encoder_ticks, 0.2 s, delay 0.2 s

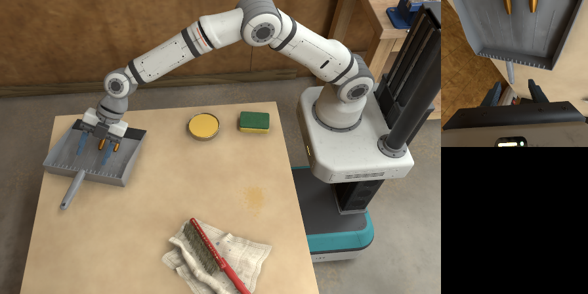R joints -7 45 72 39 35 -100, 816 181 127, 48 43 -77, -88 27 -40, 59. Torso joints 491. Camera 521 801 1014, -5 -57 -82, -100 9 0
1963,2556,2871,2496,2444,915,59,491

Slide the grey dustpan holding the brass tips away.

1985,2400,3039,2516,2454,881,62,491
